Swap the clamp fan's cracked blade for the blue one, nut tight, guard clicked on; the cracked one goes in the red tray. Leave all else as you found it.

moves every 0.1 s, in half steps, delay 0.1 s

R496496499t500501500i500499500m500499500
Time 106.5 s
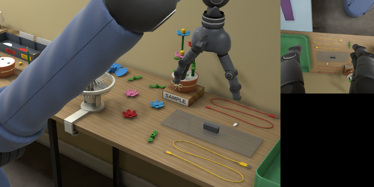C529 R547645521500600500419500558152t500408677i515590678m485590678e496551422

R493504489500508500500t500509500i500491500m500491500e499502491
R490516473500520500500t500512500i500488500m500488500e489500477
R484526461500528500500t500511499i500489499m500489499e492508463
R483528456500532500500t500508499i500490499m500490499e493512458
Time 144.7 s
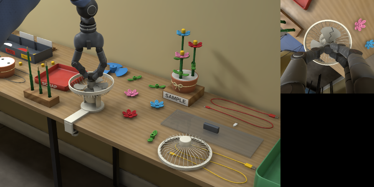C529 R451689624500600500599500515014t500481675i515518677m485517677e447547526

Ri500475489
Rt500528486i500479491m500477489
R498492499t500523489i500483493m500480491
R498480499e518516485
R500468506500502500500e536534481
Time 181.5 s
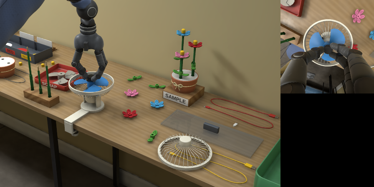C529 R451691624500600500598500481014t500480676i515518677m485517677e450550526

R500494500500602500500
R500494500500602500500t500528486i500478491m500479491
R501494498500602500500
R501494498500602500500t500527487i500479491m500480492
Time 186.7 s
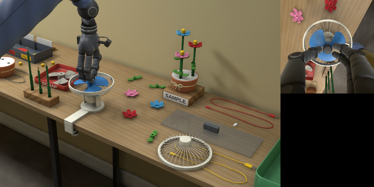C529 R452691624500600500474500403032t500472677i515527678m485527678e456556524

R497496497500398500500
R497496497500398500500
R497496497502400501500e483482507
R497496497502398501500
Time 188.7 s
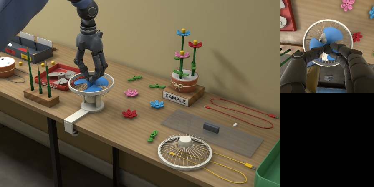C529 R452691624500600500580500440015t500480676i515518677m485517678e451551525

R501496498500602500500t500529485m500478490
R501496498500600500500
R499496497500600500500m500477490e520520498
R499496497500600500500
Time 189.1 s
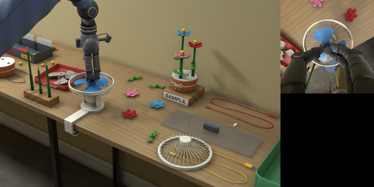C529 R452691625500600500528500404015t500480676i515518677m485517677e456556523

R499496497498600499500i500479491
R499496496500600500500
R499496496500602500500
R499496496500602500500e518522496
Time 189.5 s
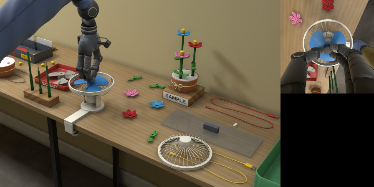C529 R452691625500600500450500414015t500480676i515518677m485517677e460560523

R498496495500602500500
R498496495500602500500
R498496495500602500500
R497496497500600500500t500530485i500478490m500476489
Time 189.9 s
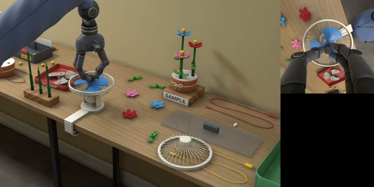C529 R452691624500600500405500470015t500480676i515518677m485517678e463564521

R497496497498600499500e515520501
R497496497498602499500
R495496496500600500500
R497496497500600500500
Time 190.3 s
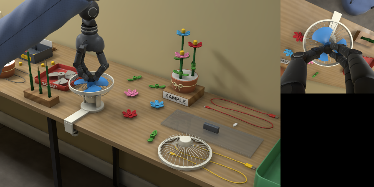C529 R452691624500600500409500540015t500480676i515518677m485517677e466568521

R497496497500602500500e515520499
R496496499500602500500
R496496499500600500500
R496496499500600500500
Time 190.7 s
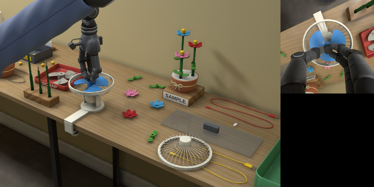C529 R452691624500600500459500591015t500480676i515518677m485517677e469572520

R496496499500600500500
R496496499500602500500e511518499
R496496499500602500500
R496496499500588500500t500519492i500486495m500485494
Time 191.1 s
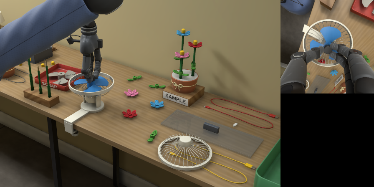C529 R452691624500600500530500595015t500480676i515518677m485517677e472577519

R498496499500554500500t500503499i500497499m500497499e499498504
R498496499500528500500t500499500i500501500m500501500e486478504
R498496499500516500500t500498500i500502500m500502500e484474505
R499496497500496500500t500497500i500503500m500503500
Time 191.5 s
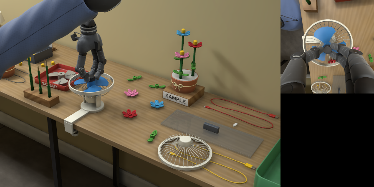C529 R452691624500600500562500578019t500478676i515519678m485519678e471575520

R499496497500452500500t500495500i500506500m500507500e489484501
R499496497500416500500t500495500i500507500m500508500
R498496499500400500500t500497500m500505500
R498498499500398500500i500502500
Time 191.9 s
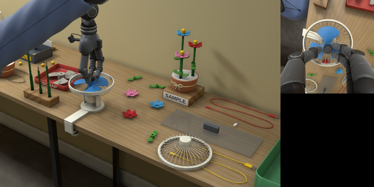C529 R452691624500600500528500596031t500472676i515525678m485526678e468571520

R500498500500402500500
R501496498500406500500e501502498
R499496497502404501500
R498498499502402501500
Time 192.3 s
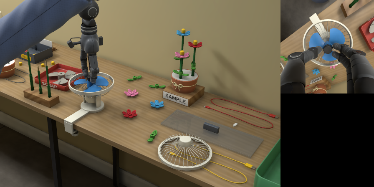C529 R452691624500600500459500591032t500472676i515526678m485526678e466568521

R498496499501400498500
R497496501501398498500
R498496499500398500500
R498498499500400500500e487480506
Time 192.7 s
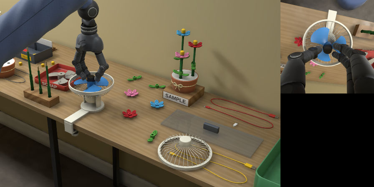C529 R452691624500600500408500540032t500472676i515526678m485526678e464566521

R498498499500400500500
R498496499500400500500
R498496499500398500500
R498496499503398499500
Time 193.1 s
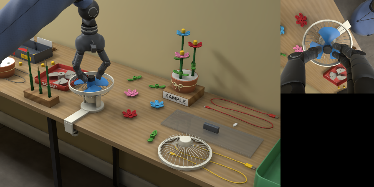C529 R452691624500600499405500469032t500472676i515526678m485526678e461561522

R496496499503398499500e482482504
R496496499500398500500
R496496499500400500500
R496498499500400500500
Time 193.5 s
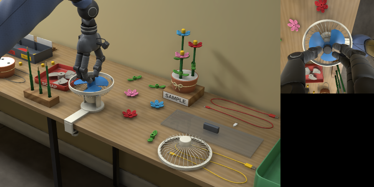C529 R452691624500600500450500413032t500472676i515526678m485526678e457557524

R496496499502398501500
R496496499500398500500e482482509
R496496499500398500500
R497498497500398500500
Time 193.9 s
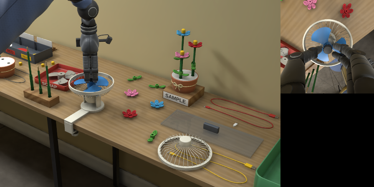C529 R452691624500600500522500402032t500472676i515526678m485526678e453553525

R497498497502400501500e485484506
R497498497502400501500
R497496497500398500500
R497498497500398500500
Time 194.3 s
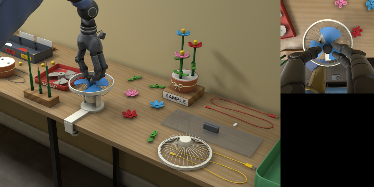C529 R452691624500600500581500442032t500472676i515526678m485526678e449549527

R499496497500418500500t500508500i500492500m500492500
R499496497502450501500t500504499i500498499m500497499e506506496
R498496499502480501500t500515495i500489497m500488497e517516493
Rt500499500i500496500m500496500
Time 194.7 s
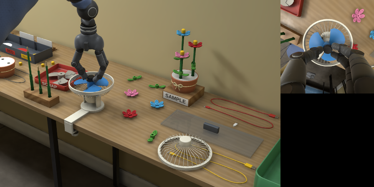C529 R452691624500600500599500487023t500477676i515522677m485522677e446546528

Ri500498501
Rt500509497i500496499m500496499
Rt500525490i500486494m500485494
Rt500535482i500475488m500475488
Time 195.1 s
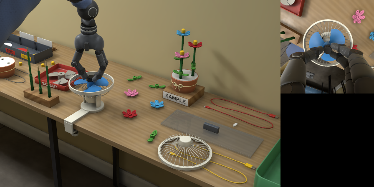C529 R452691624500600500599500488018t500478676i515519677m485518677e447547527

R499496497501506498500m500475488
R499496497501540498500t500533482i500474489m500473488
R501496498500576500500
R501496498500596500500
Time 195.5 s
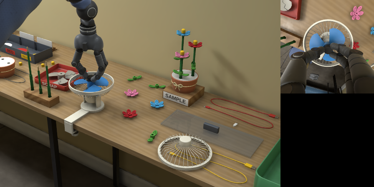C529 R451691624500600500595500470014t500481675i515518676m485517677e448548526

R501496498500600500500m500474488
R501496498498600499500
R501494498498600499500
R499494497500602500500e518520496
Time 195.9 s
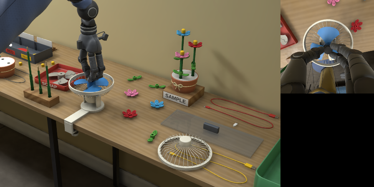C529 R452691625500600500553500415014t500481675i515517677m485517677e453553525

R499494496500602500500
R499496496500602500500
R499496496498600499500
R499494496498602499500
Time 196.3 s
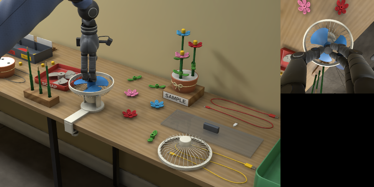C529 R452691625500600501485501401014t500480675i515517677m485517677e457557523

R498494495498602499500
R498494495500602500500e516520497
R498494495500600500500
R498494495500600500500
